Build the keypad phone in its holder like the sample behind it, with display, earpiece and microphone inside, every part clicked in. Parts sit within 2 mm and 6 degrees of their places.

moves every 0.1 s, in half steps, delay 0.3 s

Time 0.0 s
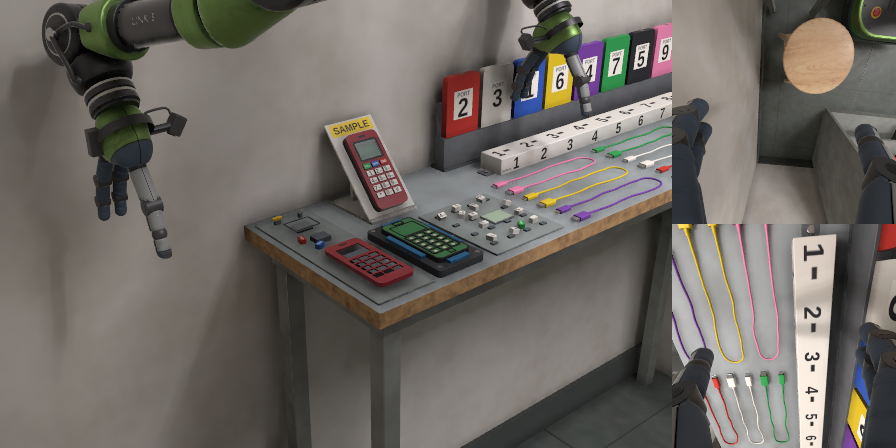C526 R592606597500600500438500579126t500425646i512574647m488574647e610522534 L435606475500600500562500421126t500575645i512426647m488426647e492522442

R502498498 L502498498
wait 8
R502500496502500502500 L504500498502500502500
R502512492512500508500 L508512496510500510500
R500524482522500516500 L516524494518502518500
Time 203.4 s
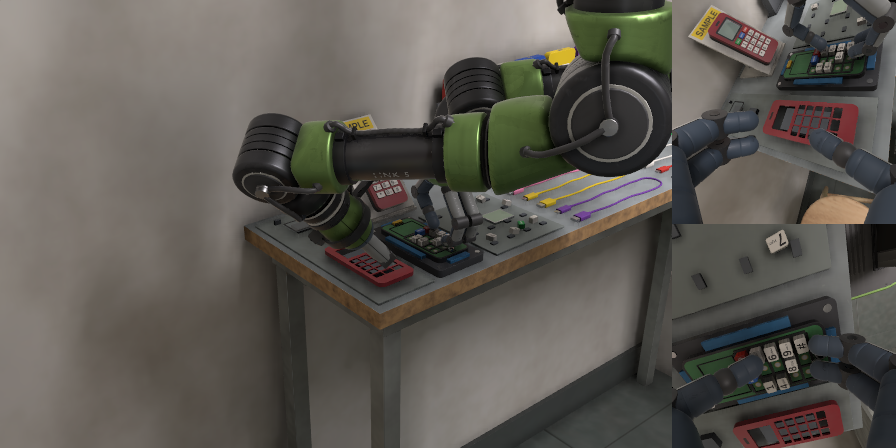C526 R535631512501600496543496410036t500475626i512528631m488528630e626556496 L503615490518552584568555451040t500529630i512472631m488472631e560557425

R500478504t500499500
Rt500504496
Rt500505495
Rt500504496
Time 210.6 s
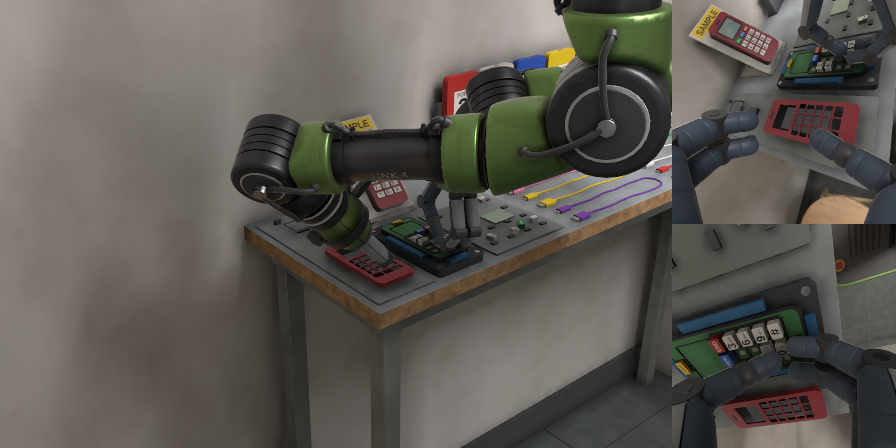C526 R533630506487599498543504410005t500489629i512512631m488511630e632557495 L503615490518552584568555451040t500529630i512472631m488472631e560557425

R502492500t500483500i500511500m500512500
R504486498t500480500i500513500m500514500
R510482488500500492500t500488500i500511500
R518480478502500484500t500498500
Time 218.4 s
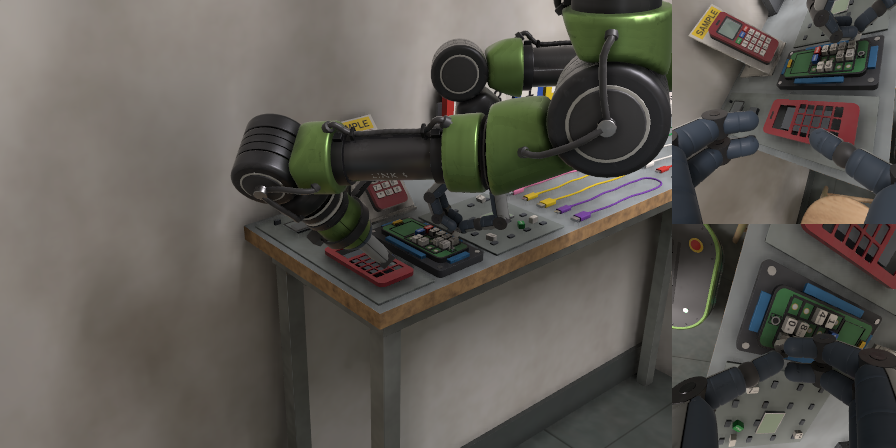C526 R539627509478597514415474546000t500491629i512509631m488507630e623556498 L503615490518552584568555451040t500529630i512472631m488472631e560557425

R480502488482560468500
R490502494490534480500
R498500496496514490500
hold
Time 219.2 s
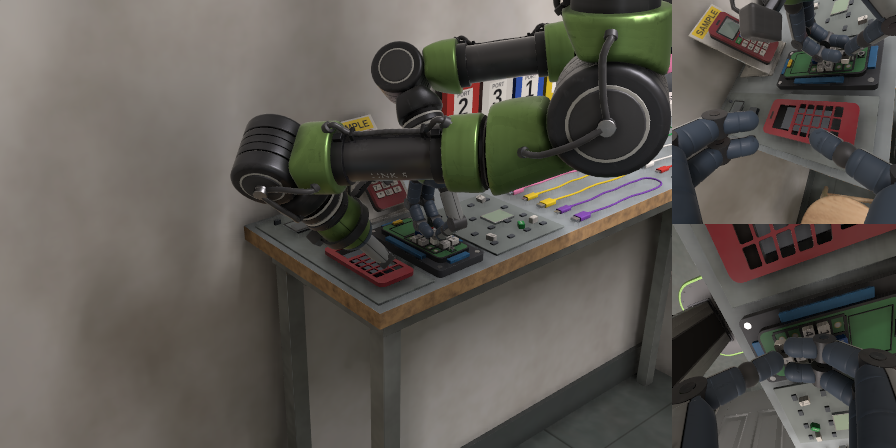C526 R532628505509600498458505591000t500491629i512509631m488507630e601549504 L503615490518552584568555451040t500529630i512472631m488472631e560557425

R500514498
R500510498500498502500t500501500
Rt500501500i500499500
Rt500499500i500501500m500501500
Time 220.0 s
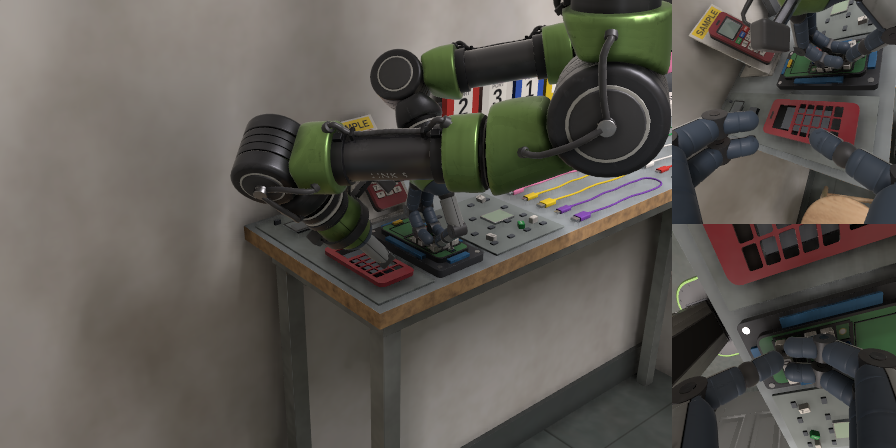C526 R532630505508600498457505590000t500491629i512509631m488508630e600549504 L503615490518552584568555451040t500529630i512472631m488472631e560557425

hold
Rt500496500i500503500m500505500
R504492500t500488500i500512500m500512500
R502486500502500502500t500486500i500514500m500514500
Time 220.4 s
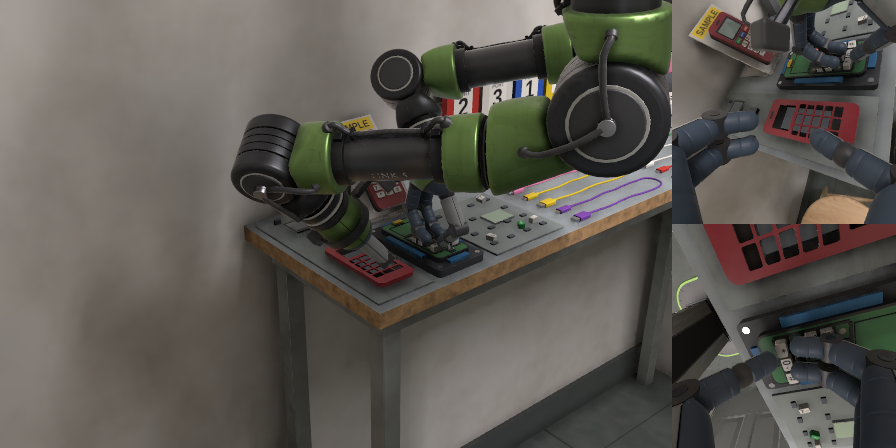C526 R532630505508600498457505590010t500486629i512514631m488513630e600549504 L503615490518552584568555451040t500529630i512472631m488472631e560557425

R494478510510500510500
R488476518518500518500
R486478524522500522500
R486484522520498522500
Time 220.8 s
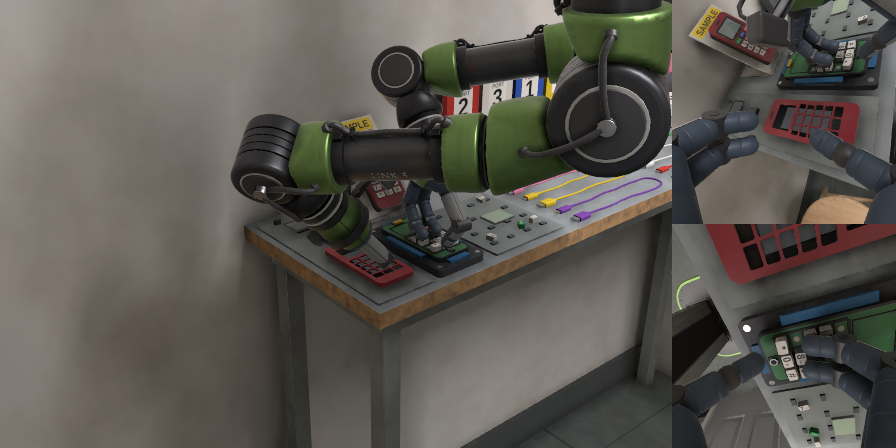C526 R532628505507600500457503590036t500472629i512526631m488526631e602549504 L503615490518552584568555451040t500529630i512472631m488472631e560557425

R492490516514498514500
hold
R500498502
hold
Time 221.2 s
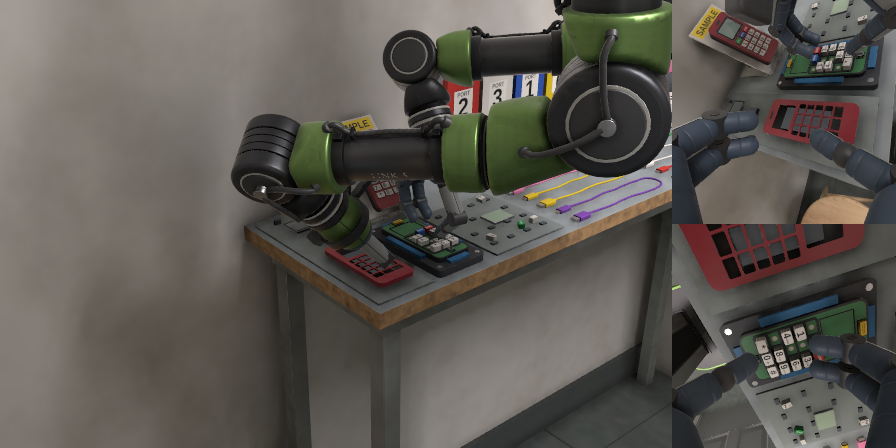C526 R529626509495599511457488589040t500471629i512528631m488528631e607551502 L503615490518552584568555451040t500529630i512472631m488472631e560557425

hold
R504510502500512500500
R504520506500520500500
R504522506500520500500
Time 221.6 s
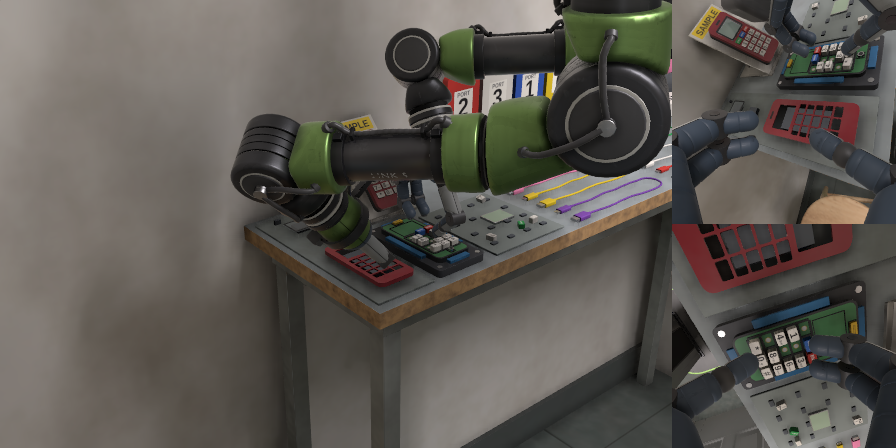C526 R529625510494599512457486589040t500471629i512528631m488528631e608552502 L503615490518552584568554451040t500529630i512472631m488472631e560557425

R502518504500508502500
R500510500500492502500
R500506498500482500500
R500506496500482500500
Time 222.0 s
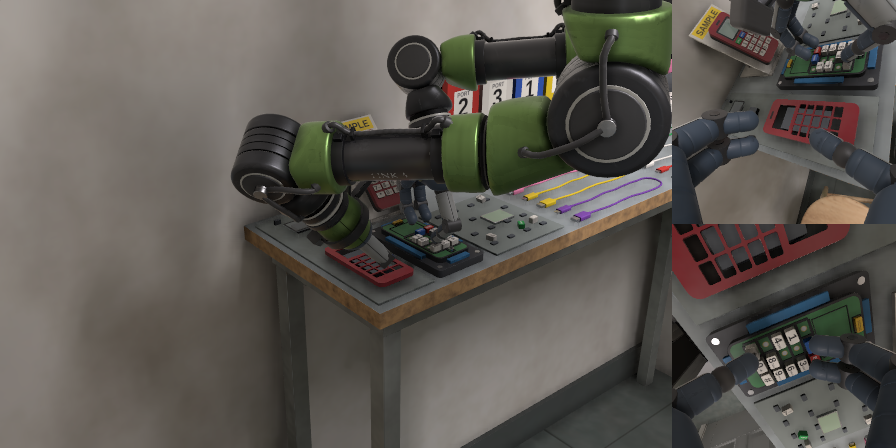C526 R529628511495599513465486593040t500471629i512528631m488528631e608552502 L503615490518552584568555451040t500529630i512472631m488472631e560557425

R500510498
R502520500
R502530500t500498502
R504530502
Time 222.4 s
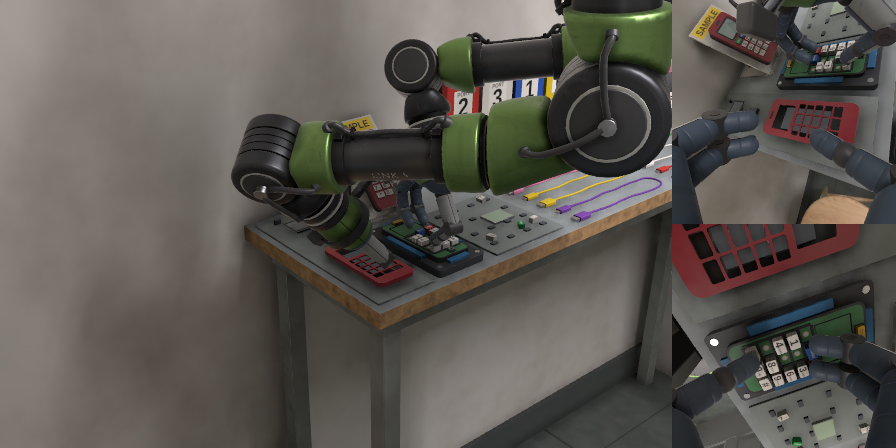C526 R528629510494599512458486590039t500472628i512528631m488528631e607551502 L503615490518552584568555451040t500529630i512472631m488472631e560557425

Rt500496505
hold
Rt500493508
Rt500492508
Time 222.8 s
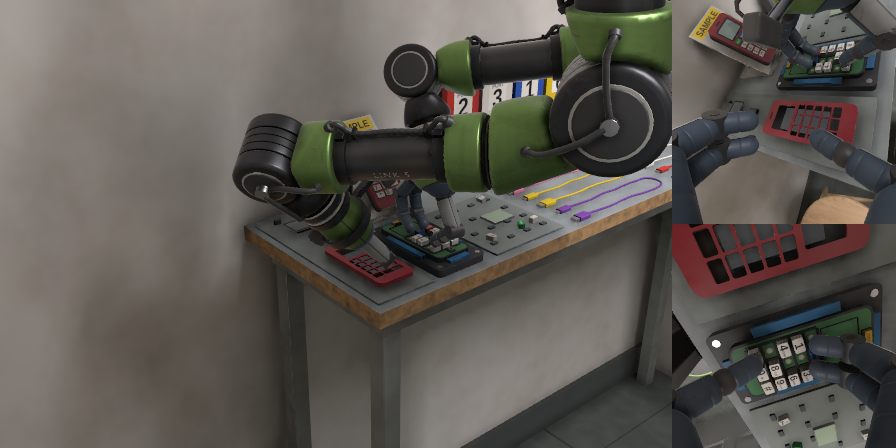C526 R528631510494599511457488589036t500475625i512528631m488528631e605551503 L503615490518552584568555451040t500529630i512472631m488472631e560557425

R502520506t500491509
R502502506t500490509
R504482506504504500500t500497506i500496500m500496500
R514478508502522500500t500509502i500488500m500488500
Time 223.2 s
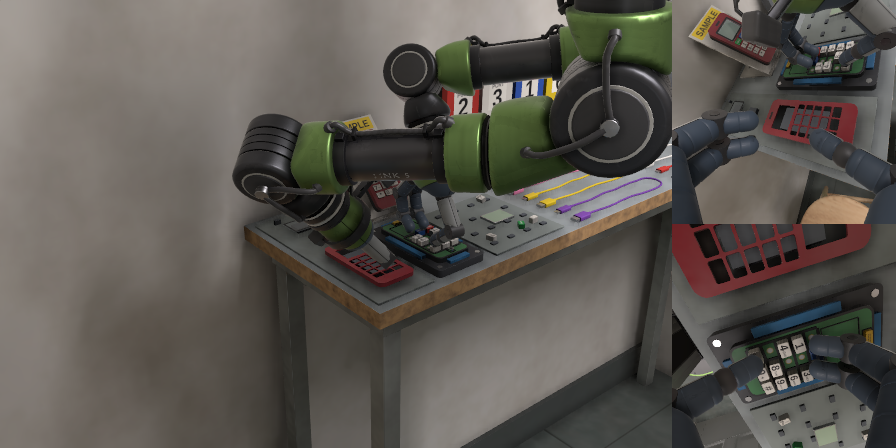C526 R528630510494599510457488589036t500475626i512528631m488528631e605551503 L503615490518552584568555451040t500529630i512472631m488472631e560557425

R530480510498544498500t500513499i500488500m500488500
R546484512494566500500t500506497i500497499m500498499
R558488514490582500500t500515491i500490495m500490495
R564494518488590500500t500504498i500497499m500497499
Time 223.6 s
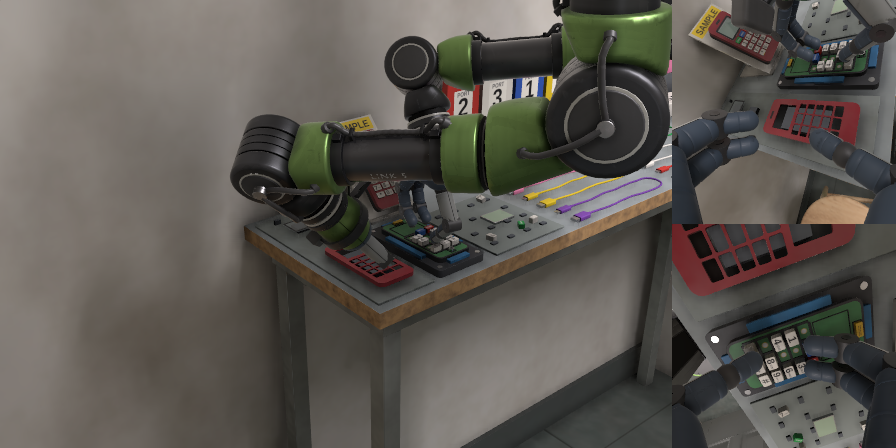C526 R529628511495599511463488592027t500477631i512521631m488521631e607552503 L503616490518552584568554451040t500529630i512472631m488472631e560557425

R564498520486594502500t500511494i500491497m500491497
R562504520486596504500t500496504i500500502m500500502
R562506518488596506500t500502500i500498500m500498500
R562512518488594508500t500494504i500503502m500503502
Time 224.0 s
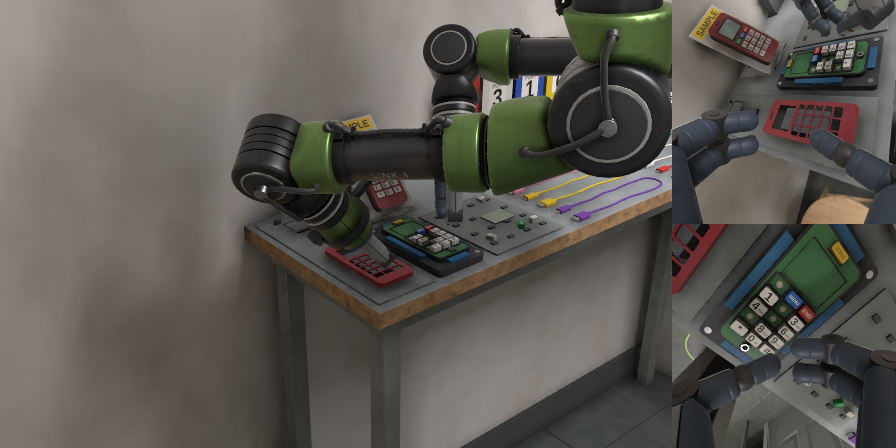C526 R539626514500600506511494599008t500489626i512514629m488514628e620555502 L503615490518552584568555451040t500529630i512472631m488472631e560557425

R562516516490590508500m500502502
R550518514492576508500
R534514508496556506500i500501501
R518510504498532504500
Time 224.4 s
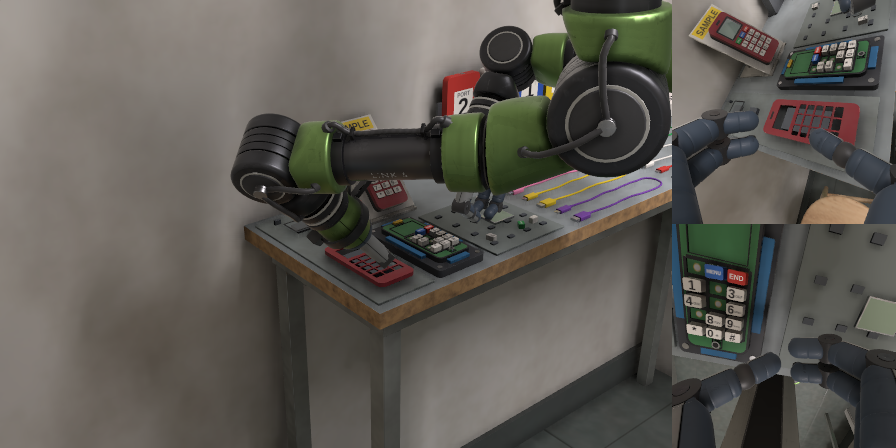C526 R549627517498600498564503577008t500488628i512513629m488513629e637557497 L503615490518552584568555451040t500529630i512472631m488472631e560557425

hold
hold
hold
hold
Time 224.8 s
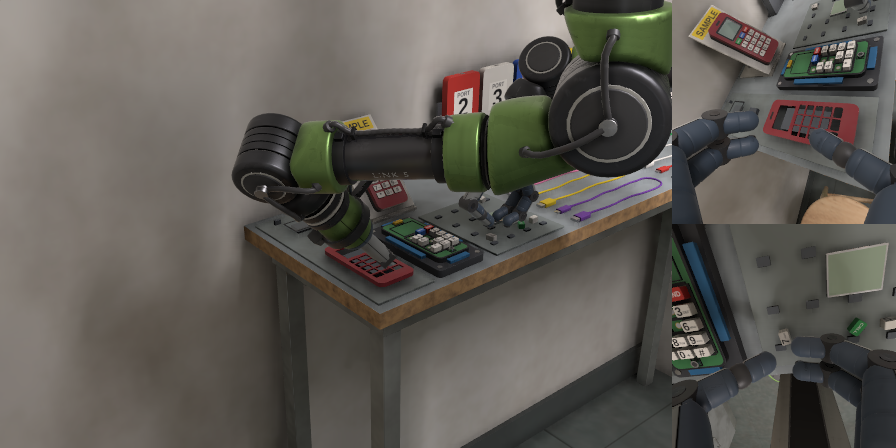C526 R555630518494600496584507553012t500485629i512514631m488514631e647557491 L503615490518552584568555451040t500529630i512472631m488472631e560557425

R502510498
R502520498502498500500
R502526498
R502522500500498500500
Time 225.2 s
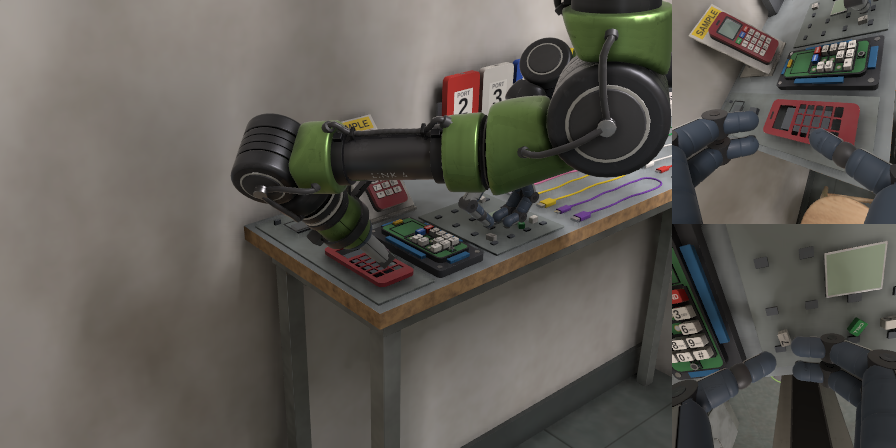C526 R555630519494600496585507553012t500485629i512514631m488514631e648557491 L503615490518552584568555451040t500529630i512472631m488472631e560557425

R500514500
R500508500t500504501i500496500m500496500
Ri500495500m500495500
R502502498t500505500i500495500m500495500
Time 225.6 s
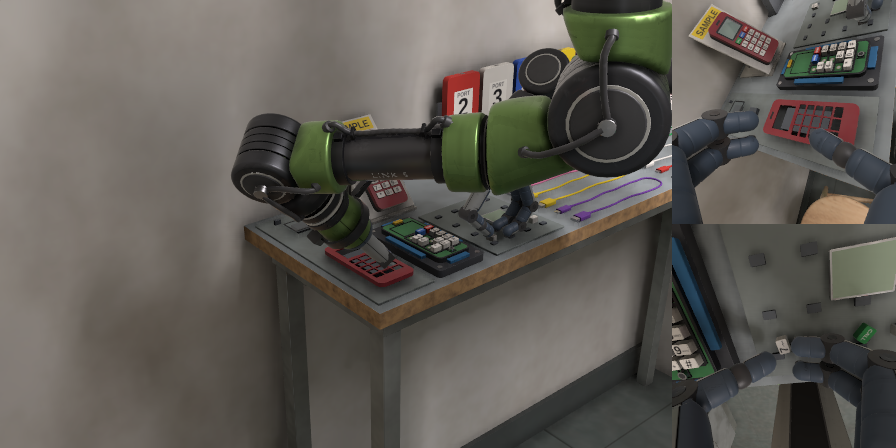C526 R555634519494600496584507553012t500485629i512514631m488514631e647557491 L503615490518552584568555451040t500529630i512472631m488472631e560557425

Rt500505500i500495500m500495500
Rt500505500i500495500m500495500
Rt500501500i500499500m500499500
R504498498t500500498i500499498m500500499
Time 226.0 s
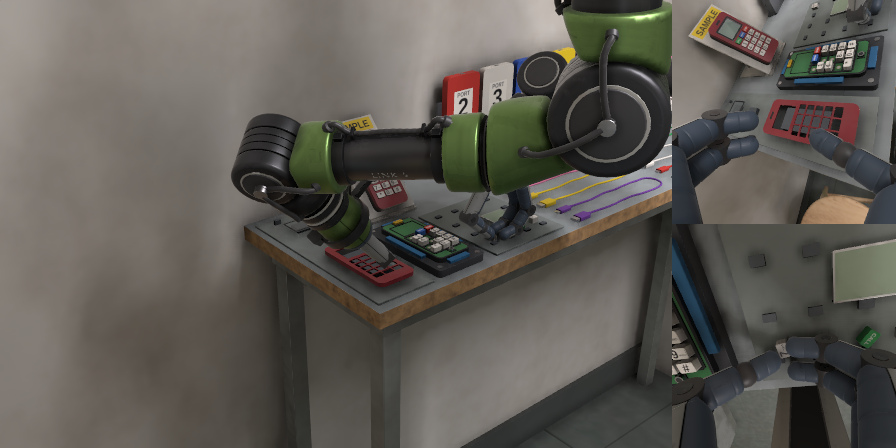C526 R555635519494600496584507554003t500490630i512510631m488509631e646557492 L503615490518552584568555451040t500529630i512472631m488472631e560557425

R502492498t500500498
R502484498502496502500t500502499i500497498m500499499
R500482498504476514500i500498500
R498484496508452524500
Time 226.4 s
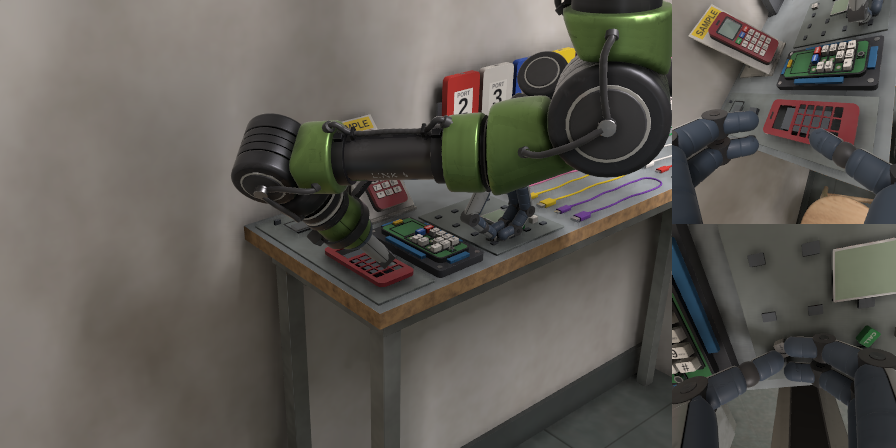C526 R555635519494600496584507554000t500491629i512509631m488507630e646557492 L503615490518552584568555451040t500529630i512472631m488472631e560557425

R492486494512426530500i500497499
R488484492518408530500
R484484492522398526500
R482486490528396522500
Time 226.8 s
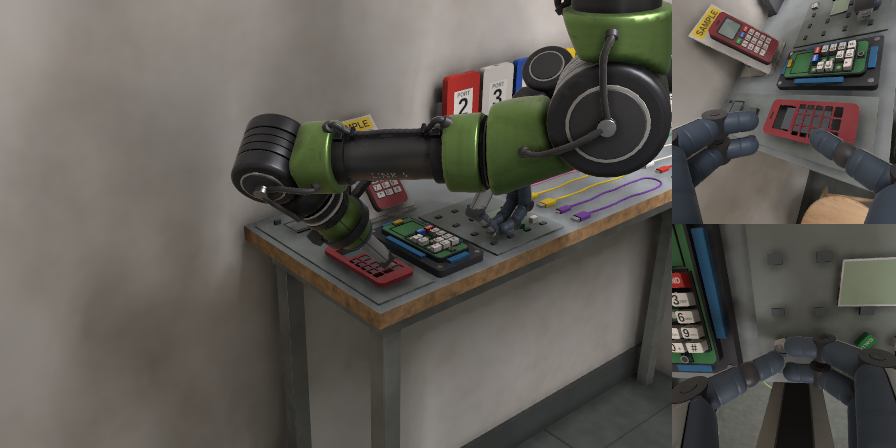C526 R554632518486599498573512568000t500492629i512509631m488506630e648557491 L503615490518552584568555451040t500529630i512472631m488472631e560557425

R482488488532396516500
R480490488536398514500
R482490488538398510500
R480492488540400506500
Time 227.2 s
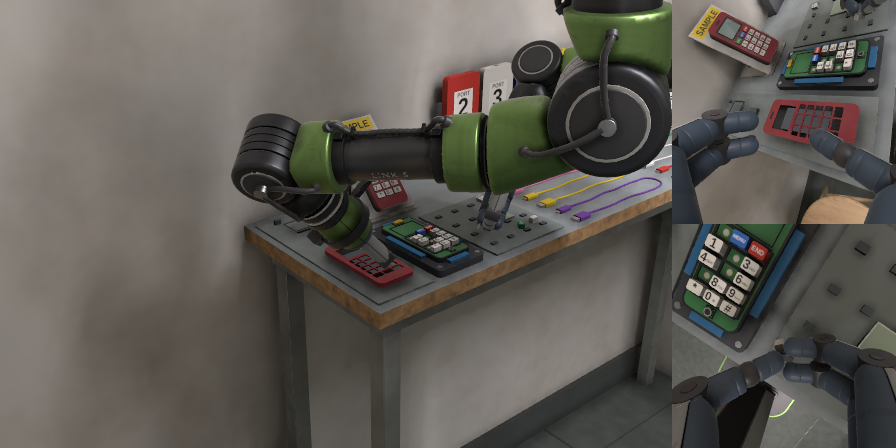C526 R551630517471596499511504599000t500491630i512509631m488506630e642557494 L503615490518552584568555451040t500529630i512472631m488472631e560557425

R480492486542402504500
R480492486544402502500
R480492488546404500500
R478494488548404496500
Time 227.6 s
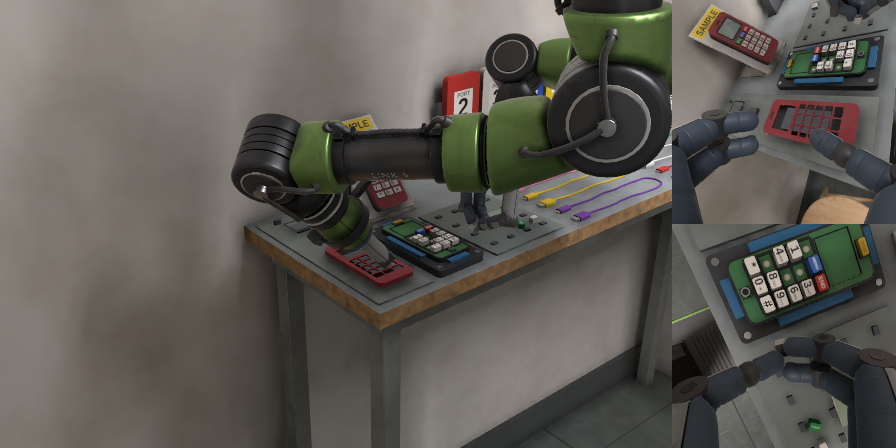C526 R547628515466594502459483590000t500491630i512509631m488506630e638557496 L503615490518552584568555451040t500529630i512472631m488472631e560557425

R478496486548404494500
R478496486548404492500
R480496486548404490500
R480496488546404488500
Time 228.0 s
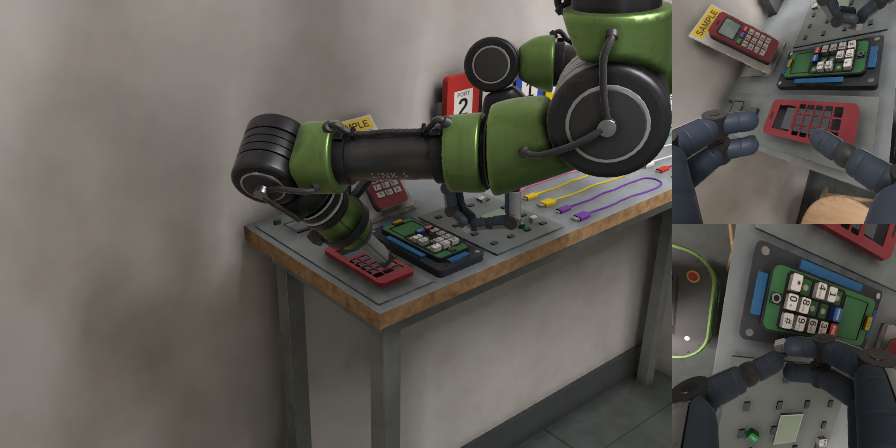C526 R543627513463593507418464545000t500491630i512509631m488506630e633557497 L503615490518552584568555451040t500529630i512472631m488472631e560557425

R478496488544404486500
R478496488544404484500
R480498488542404482500
R480498488540402480500
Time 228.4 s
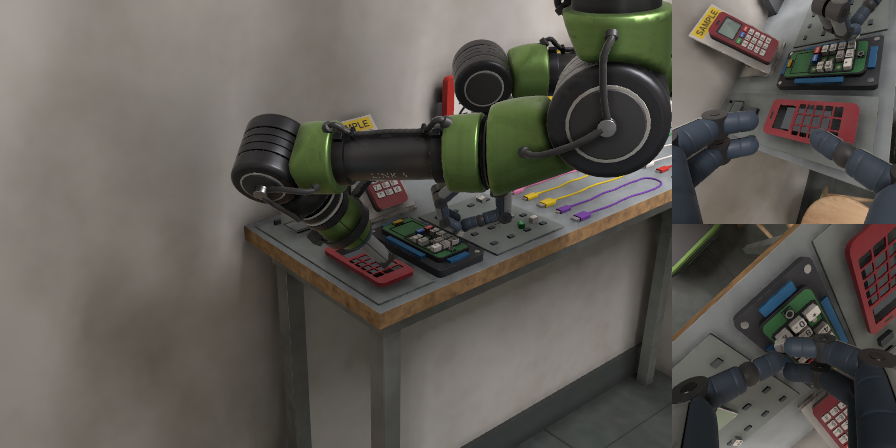C526 R539627511463592512408465481000t500491630i512509631m488506630e630557496 L503615490518552584568555451040t500529630i512472631m488472631e560557425

R480498490536400478500
R478498490532398478500
R478500490528398476500
R480502488524396472500
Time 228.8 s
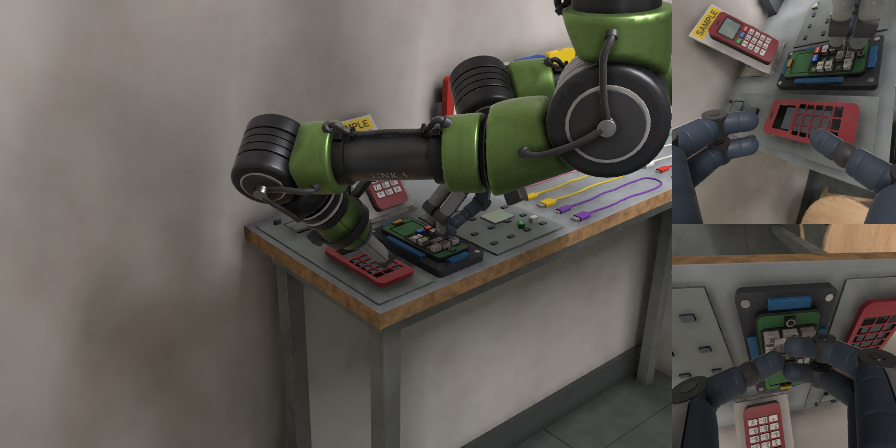C526 R535627509466593513434486426000t500491630i512509631m488506630e628556495 L503615490518552584568555451040t500529630i512472631m488472631e560557425

R478502490518396468500
R478502490512398466500
R482502494504416468500
R488502496500438472500
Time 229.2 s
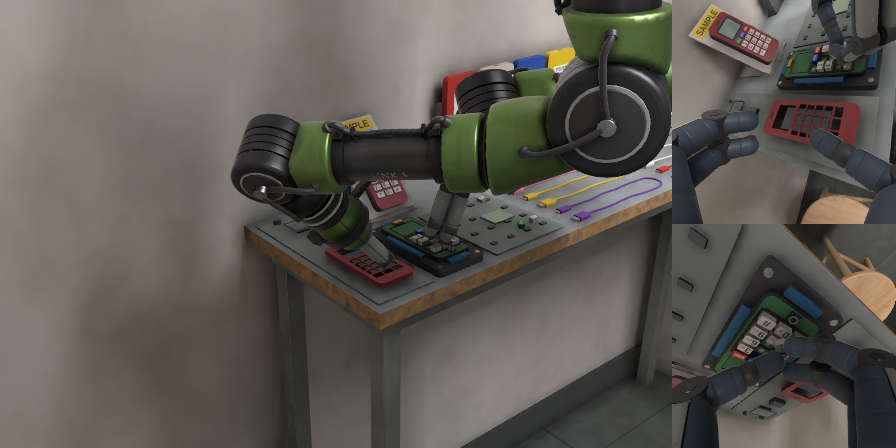C526 R531627507474596509489507401000t500491630i512509631m488506630e628556494 L503615490518552584568555451040t500529630i512472631m488472631e560557425

R494500498500464482500
hold
hold
hold
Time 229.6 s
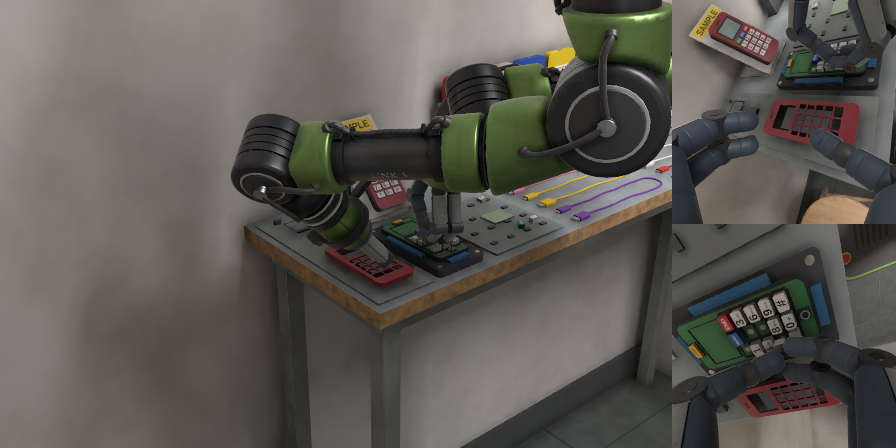C526 R528628506490599503538507408000t500491630i512509631m488506630e626556495 L503615490518552584568555451040t500529630i512472631m488472631e560557425

hold
hold
R504506500500498500500
R504510500
R506510500
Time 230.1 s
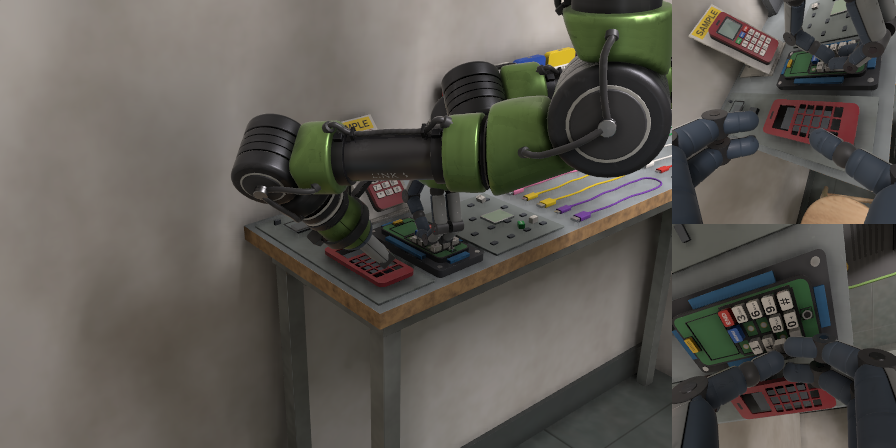C526 R528628506491600503542506409000t500491630i512509631m488506630e625556495 L503615490518552584568555451040t500529630i512472631m488472631e560557425

R504508498498498502500t500501500
Ri500499500
Rt500499500i500501500m500501500
R502498500500500500500t500498499i500503500m500503500
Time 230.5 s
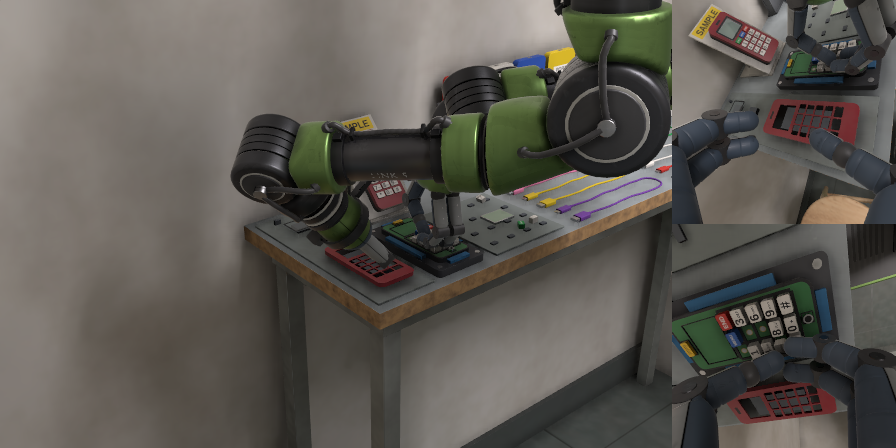C526 R528629506492600503543506410000t500491630i512509631m488506630e625556495 L503615490518552584568555451040t500529630i512472631m488472631e560557425

Rt500496500i500504500m500504500
R502498500t500494500i500505500m500507501
hold
hold
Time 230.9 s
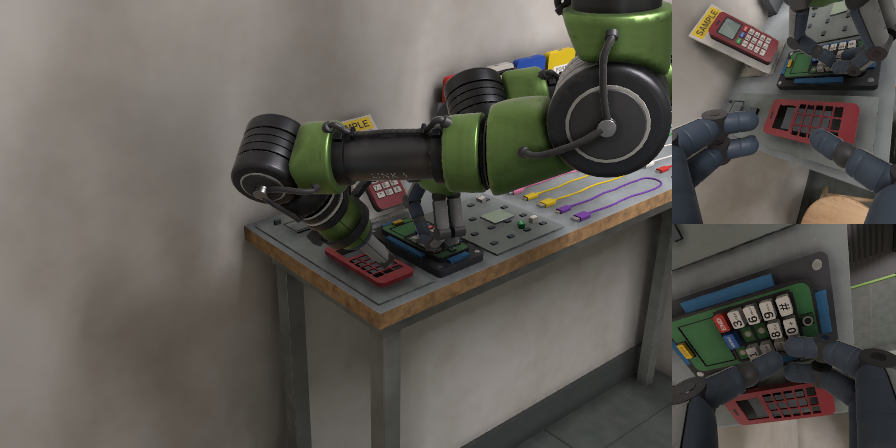C526 R528630506491600502543505410003t500489629i512511631m488508630e625556495 L503615490518552584568554451040t500529630i512472631m488472631e560557425

Rt500497500i500503500m500504500
R502492500t500489500i500511500m500512500
R504486498t500487500i500514499m500514500
R510482488500500494500i500511499
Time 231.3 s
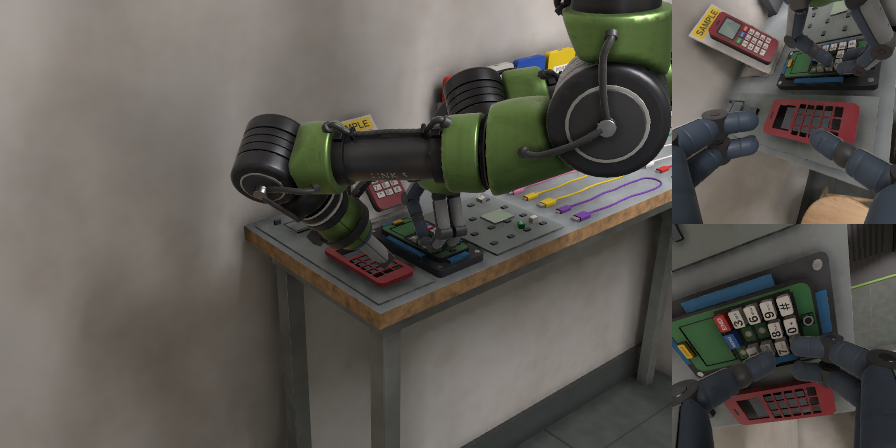C526 R529630506491600502543505410012t500485630i512514631m488513631e625556495 L503615490518552584568555451040t500529630i512472631m488472631e560557425

R518482478498500488500
R520486474496500486500i500502500
R518490476496500488500
R512496484
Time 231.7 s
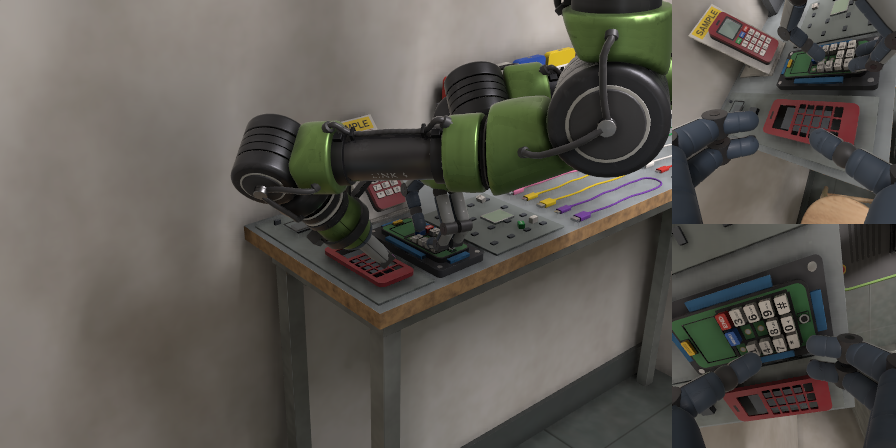C526 R529628505493600502543505410037t500472630i512527630m488527631e626556495 L503615490518552584568555451040t500529630i512472631m488472631e560557425

R508498492
hold
hold
hold
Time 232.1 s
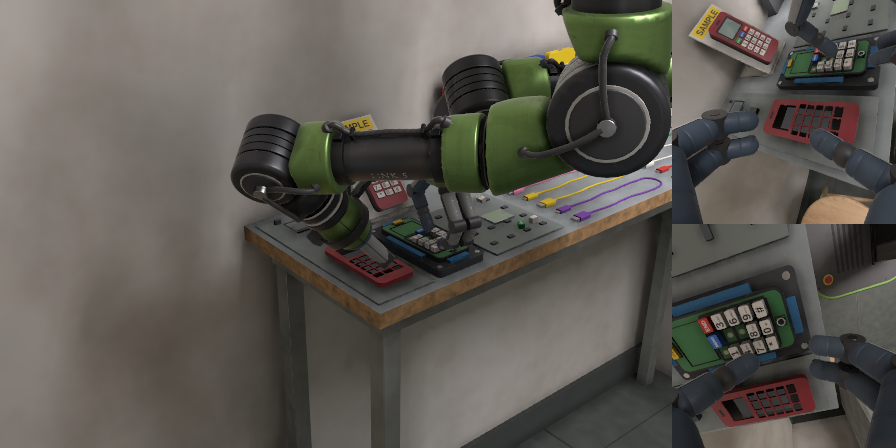C526 R532626501499600500544500410039t500471630i512528630m488528631e625556494 L503615490518552584568555451040t500529630i512472631m488472631e560557425

R504510498
R504520494
R504526494
R502524496
R502528498
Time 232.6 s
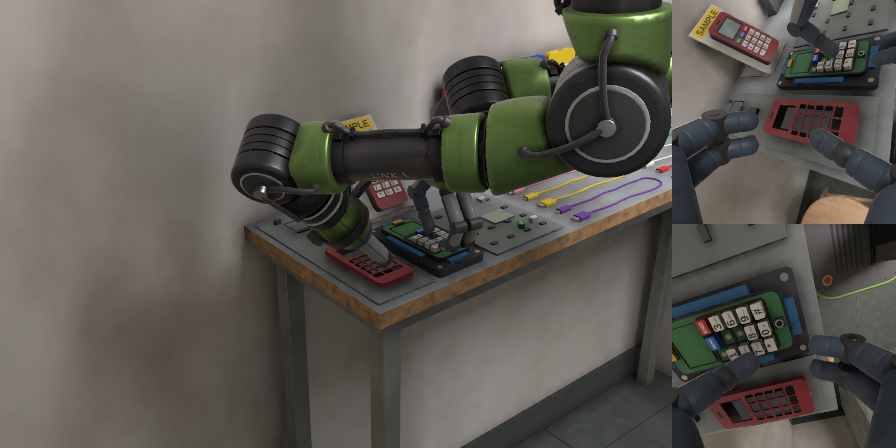C526 R532627501500600500543500410040t500471630i512528630m488528631e625556494 L503615490518552584568555451040t500529630i512472631m488472631e560557425

R504532498
R506532498t500498502
Rt500497503
Rt500496505
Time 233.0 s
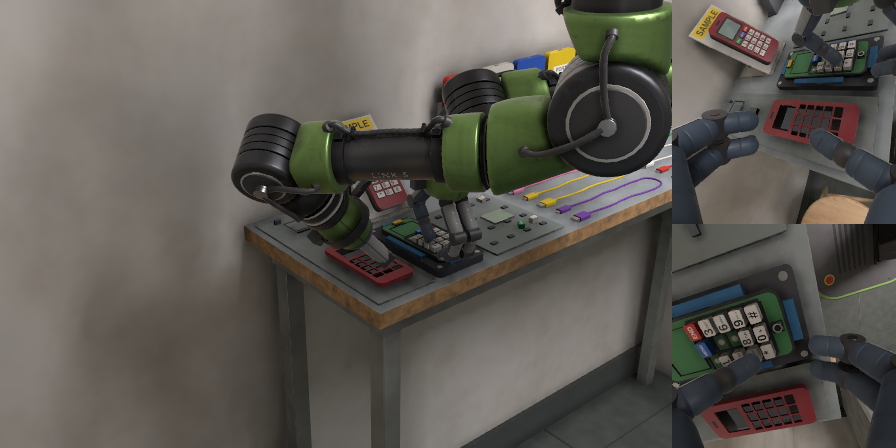C526 R532631501499600501543501410038t500473627i512528630m488528631e624556494 L503615490518552584568555451040t500529630i512472631m488472631e560557425

hold
Rt500495506
R506522494t500494507
R508502494t500494508
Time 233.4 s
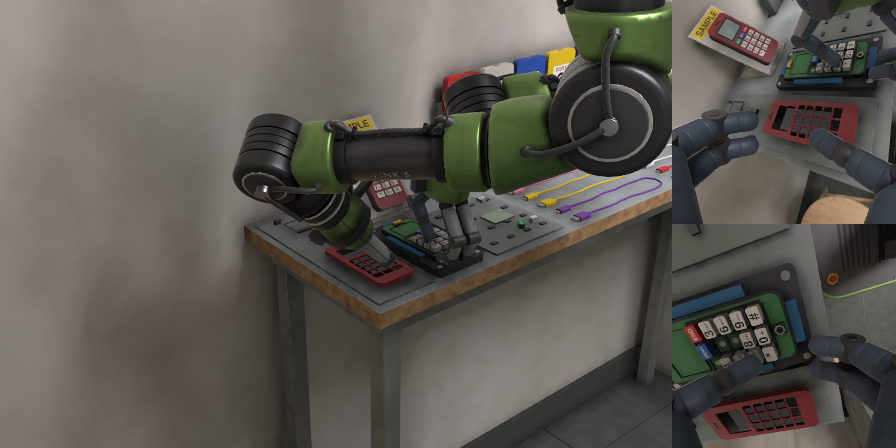C526 R532631501498600502543503410037t500474626i512528630m488528631e624556494 L503615490518552584568555451040t500529630i512472631m488472631e560557425

R506482496t500493508
R504474500
R500472506
R500478504498500498500t500501499
Rt500503496
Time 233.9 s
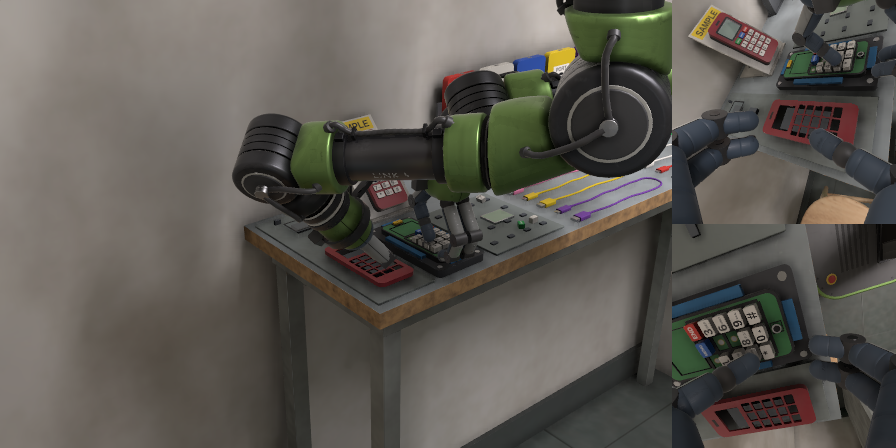C526 R532630500498600501543502410040t500471631i512528630m488528631e624556494 L503615490518552584568555451040t500529630i512472631m488472631e560557425

Rt500503496
hold
Rt500501499
R506498504500502500500t500505500i500496500m500496500
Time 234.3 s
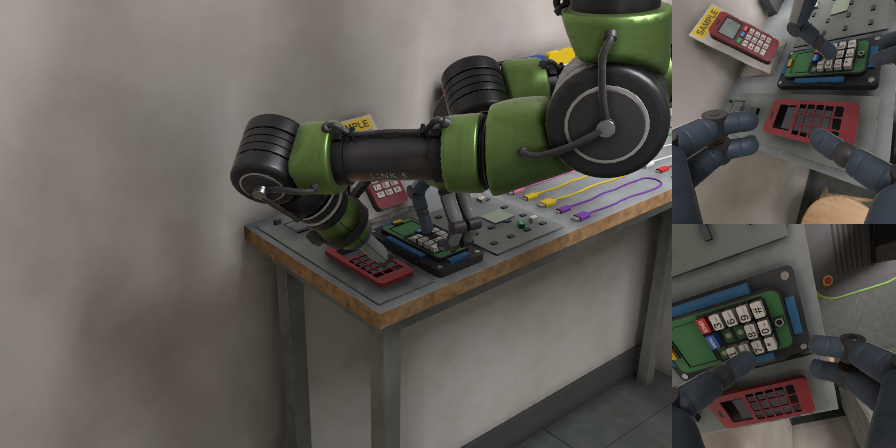C526 R532626501500600500543500410042t500469632i512528630m488528631e625556494 L503615490518552584568554451040t500529630i512472631m488472631e560557425

R524494518502510500500t500512500i500488500m500488500
R546490536502522500500t500512500i500488500m500488500
R568490558504534502500t500504498i500497499m500497499
R586494572504542502500t500513492i500490495m500490495
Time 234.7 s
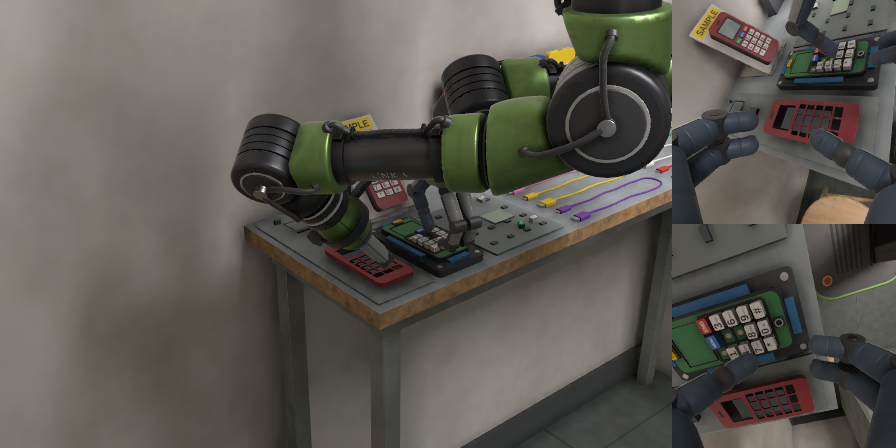C526 R533626501500600500543500410036t500473630i512526631m488526631e625556494 L503615490518552584568554451040t500529630i512472631m488472631e560557425

R596500580504548502500t500503499i500498499m500497499
R598506582504550500500t500511495i500491497m500491497
R596514582506550500500t500497504i500501502m500501502
R592520578506548498500t500503499i500497499m500497499
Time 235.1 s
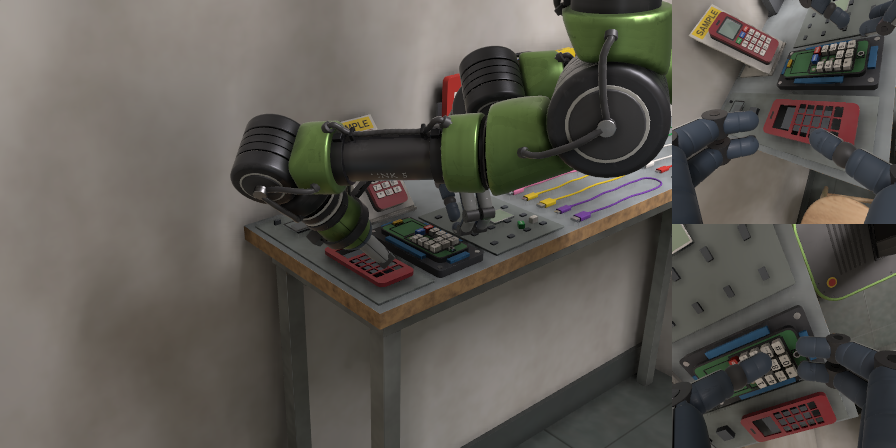C526 R542625510499600502527502404016t500483627i512517629m488517629e633557495 L503615490518552584568555451040t500529630i512472631m488472631e560557425

R574522562506538500500t500495504i500503503m500503502
R554522544504528498500
R530516522m500503502
Rt500498501
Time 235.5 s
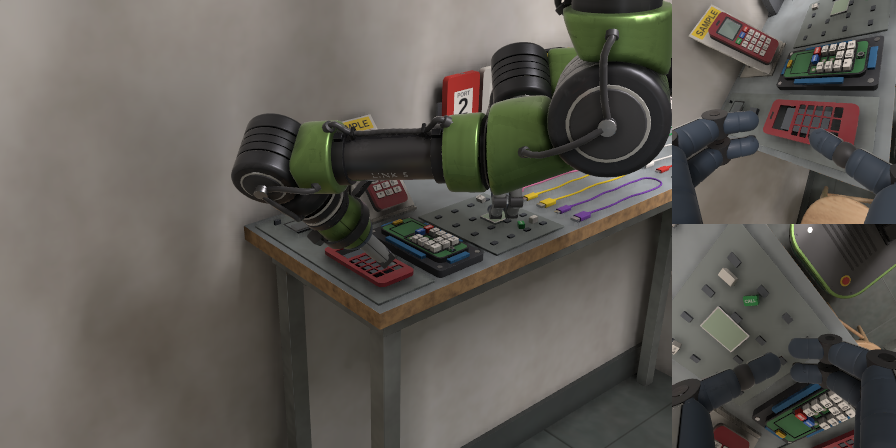C526 R558627524500600504497504400007t500488627i512512628m488512629e643557495 L503615490518552584568555451040t500529630i512472631m488472631e560557425

R504500502502502500500
hold
hold
R502510498500502500500
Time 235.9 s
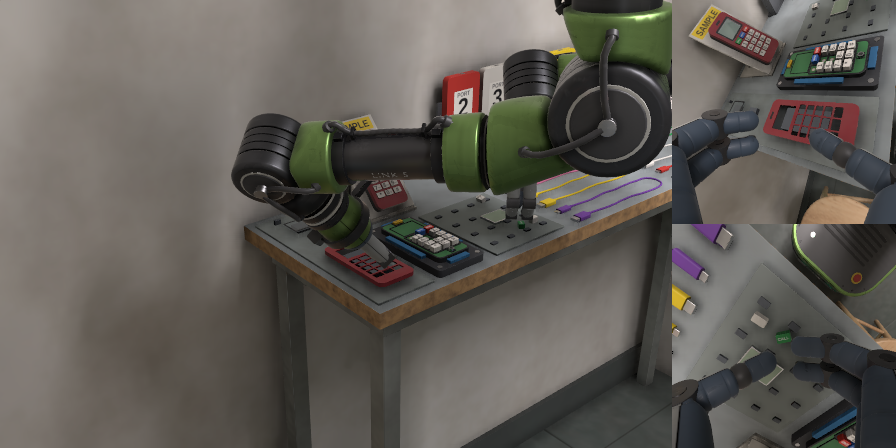C526 R565630530501600505485505401012t500485629i512514631m488514630e645557495 L503615490518552584568555451040t500529630i512472631m488472631e560557425

R502522498
R502526498
R502522498
R502514498
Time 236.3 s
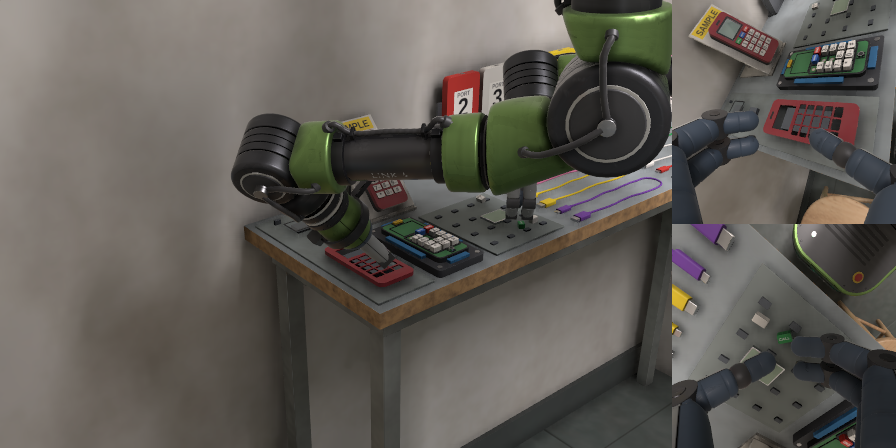C526 R565630530501600506484506401013t500485629i512514631m488514630e645557495 L503615490518552584568555451040t500529630i512472631m488472631e560557425

R502508498t500504500i500496500m500496500
R502504500t500505500i500495500m500495500
Rt500505500i500495500m500495500
Rt500505500i500495500m500495500
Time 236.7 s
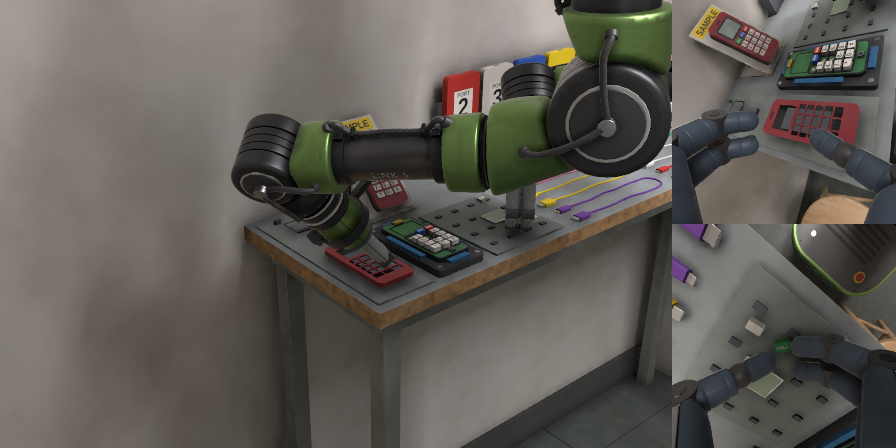C526 R565634530501600506483506402013t500485629i512514631m488514630e644557495 L503615490518552584568555451040t500529630i512472631m488472631e560557425

Rt500500501i500499500m500495500
R502500498t500499500i500499499m500495500
Rt500502499i500497498m500500499
hold
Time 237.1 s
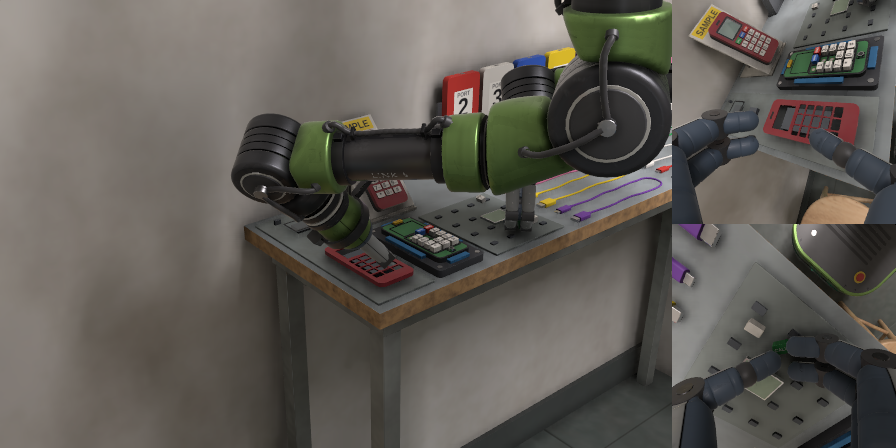C526 R565635530501600506484506402004t500489630i512511632m488509631e644557495 L503615490518552584568555451040t500529630i512472631m488472631e560557425

Rt500503499
R502492498i500497498
R500484498500506504500
R496480496502526516500
